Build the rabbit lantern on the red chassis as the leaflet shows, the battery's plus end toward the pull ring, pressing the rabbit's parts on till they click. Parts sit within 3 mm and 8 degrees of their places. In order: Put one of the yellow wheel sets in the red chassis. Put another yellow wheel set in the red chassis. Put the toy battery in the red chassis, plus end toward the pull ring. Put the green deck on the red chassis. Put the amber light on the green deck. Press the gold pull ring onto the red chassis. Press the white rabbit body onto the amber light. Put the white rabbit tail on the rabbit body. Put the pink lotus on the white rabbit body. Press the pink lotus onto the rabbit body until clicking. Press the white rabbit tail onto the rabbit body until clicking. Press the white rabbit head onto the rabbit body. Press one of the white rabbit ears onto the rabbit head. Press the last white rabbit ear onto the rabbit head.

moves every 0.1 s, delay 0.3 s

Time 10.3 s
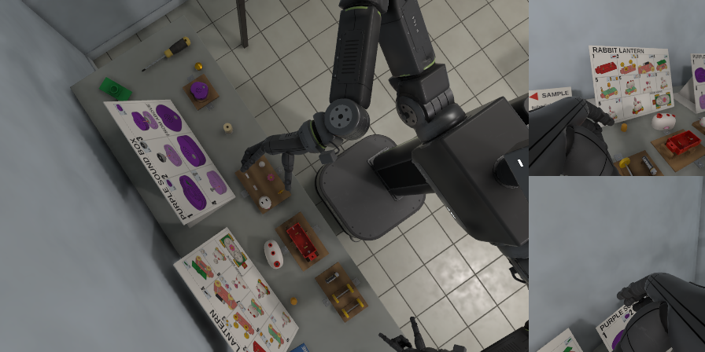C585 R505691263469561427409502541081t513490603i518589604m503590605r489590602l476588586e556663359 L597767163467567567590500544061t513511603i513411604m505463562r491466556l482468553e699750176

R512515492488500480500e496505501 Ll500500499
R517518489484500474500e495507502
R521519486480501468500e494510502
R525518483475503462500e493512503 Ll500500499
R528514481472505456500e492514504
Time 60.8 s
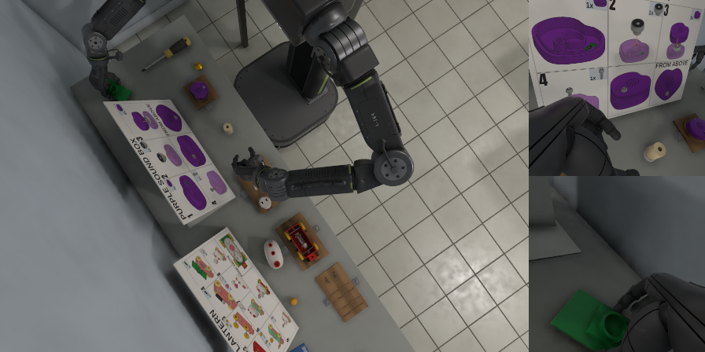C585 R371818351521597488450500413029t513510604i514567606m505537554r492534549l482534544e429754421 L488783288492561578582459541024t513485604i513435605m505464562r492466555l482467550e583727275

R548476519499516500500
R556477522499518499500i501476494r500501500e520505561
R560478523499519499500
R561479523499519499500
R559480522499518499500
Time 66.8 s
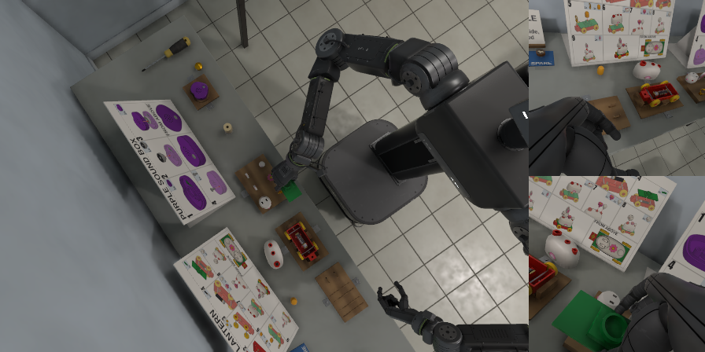C585 R521797266512597480417499444030t512510605i512566605m505538553r492535547l482535543e556760361 L597783187492561578582459541024t513485604i513435605m505464562r492466555l482467550e692728174

R517511442
R518511438
R519511436
R520511436
R519512439
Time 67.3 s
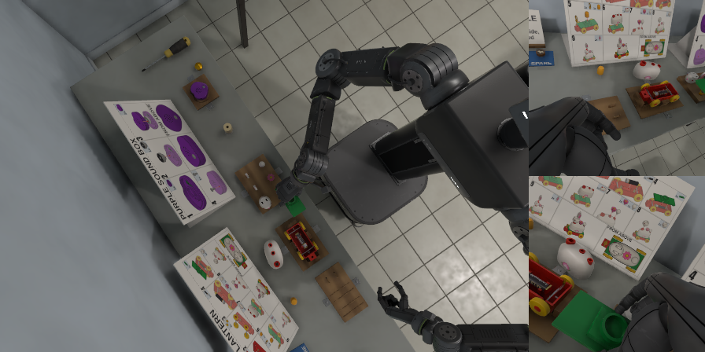C585 R526801249513597480417500444030t512510605i512566605m505538553r492535547l482535543e558769342 L597783187492561578582459541024t513485604i513435605m505464562r492466555l482467550e692728174

R517513444e508504446
R513516459499500500500
R509517475
R504513489
hold
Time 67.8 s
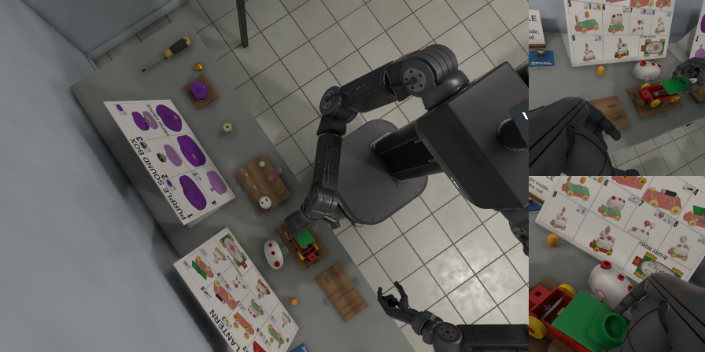C585 R533807224513597480417500444030t512510605i512566605m505538553r492535547l482535543e561773319 L597783187491561578582459541024t513485604i513435605m505464562r492466555l482467550e692728174

R500503500
hold
hold
hold
R501500501
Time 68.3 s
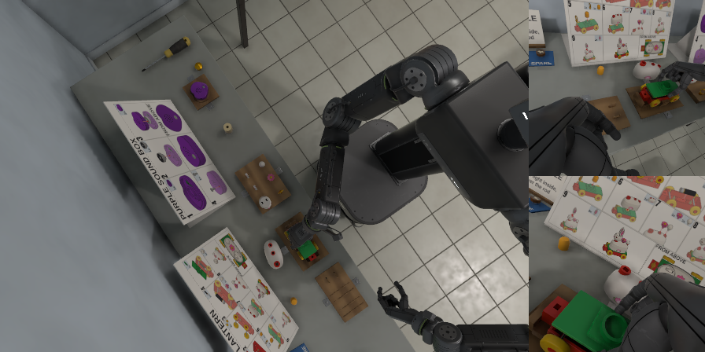C585 R535811219513597480417499444030t512510605i512566605m505538553r492535547l482535543e563773316 L597783187491561578582459541024t513485604i513435605m505464562r492466555l482467550e692728174

R501501501499500499500
R501503501
R501505501
R500507501
R500507501
R500505502
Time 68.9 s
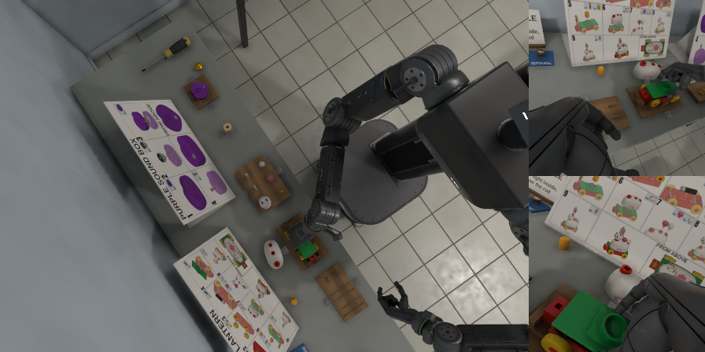C585 R535812219514597479417500444030t512510605i512566605m505538553r492535547l482535543e563774316 L597783187491561578582459541024t513485604i513435605m505464562r492466555l482467550e692728174

hold
hold
hold
Rt500513499i502488499 L496501501497502501500
Rt500499500i500499500 L490503500493505502500
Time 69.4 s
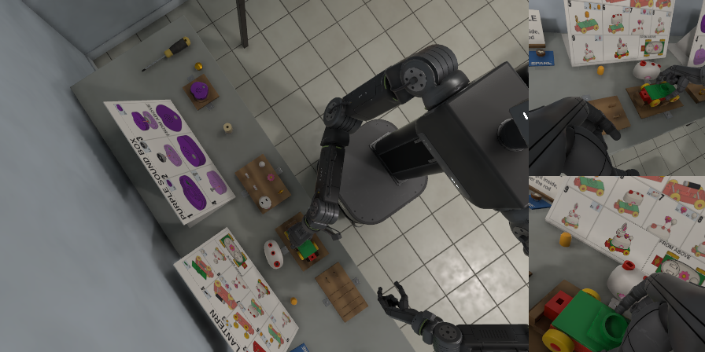C585 R535814219514597479417500444030t512510605i512566605m505538553r492535547l482535543e563774316 L597783187491561578582459541024t513485604i513435605m505464562r492466555l482467550e692728174

Ri500501500 L483505499488508504500
R500499501t500499500i500501500 L477507498485511505500
R500490503t500499500i500502500 L474509498482513505500
R498479506t500498500i500502500 L472509498481514506500
R495472515498499498500t500493500i500509500m500499503r500500501l500500502 L471509498480514506500
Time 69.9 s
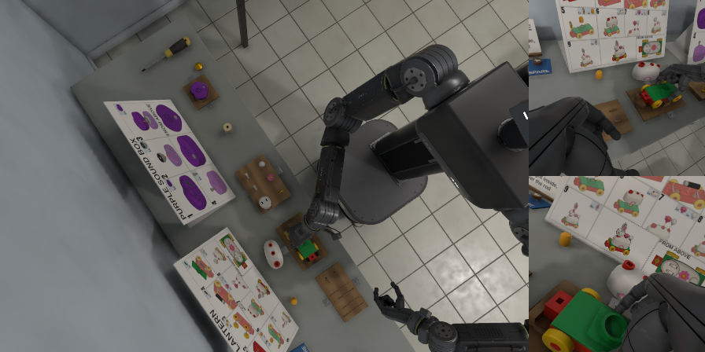C585 R535814219514597479417500444033t512507605i512568605m505538553r492535547l482535543e563774316 L593785186495569572586466538024t513486604i513435605m505464562r492466555l482467550e688733175

R492470526495498496500t501494500i501508500m500499506r500499505l500499503 L471509498480514506500
R487472542492497493500t501496500i501505500m500499506l500498505 L472509498480514506500
R483475556488496491500t501500500m500500505r500499503 L473509499480514506500
R481476565487496489500m500500504r500500502l500500503e485482575 L474509499480514506500
R480476569486496489500r500500502l501500501 L474509499480513506500
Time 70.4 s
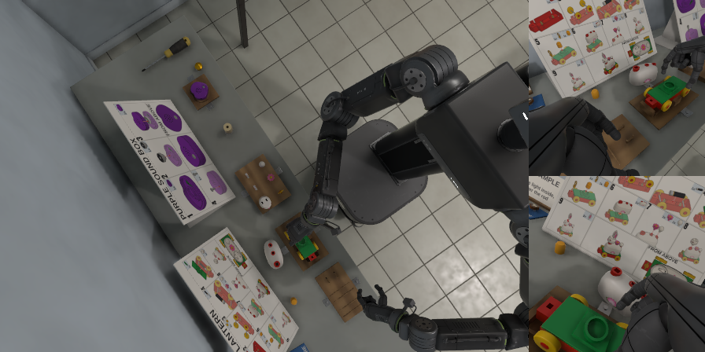C585 R532803228519595474418500443043t512501605i513577605m505536559r492534552l482533547e560773324 L581790184502587550595484525024t513486604i513435605m505464562r492466555l482467550e677743175

R479476570486495489500l501500501 L475509499480514506500
R479477570485495488500r500500502l501500501 L475509498480514506500
R479477570485495488500l500500501 L475509498480514506500
R479476570485496488500l500500501 L475510498480514507500
R479476568486496489500 L474510498480514507500
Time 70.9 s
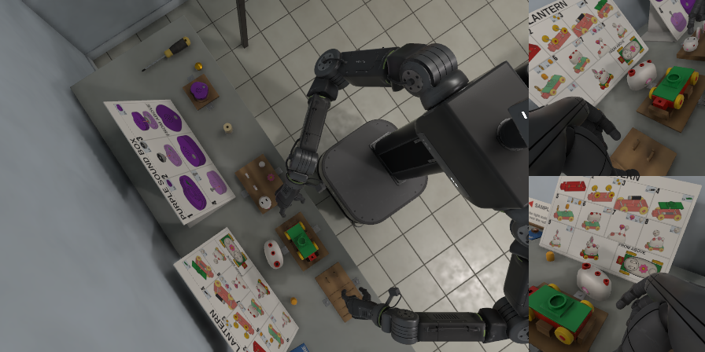C585 R525795252533585460421501438042t513502605i513576605m505536562r492534554l482533549e555763355 L571794182502596526599495510024t513486604i513435605m505464562r492466555l482467550e668748176

R479477564487497490500 L474511498481514507500
R482481553489498492500r500499501 L474512498481514506500
R486485540491499494500 L474512497480514506500
R492490524 L474512497480514506500
L475511497480514506500
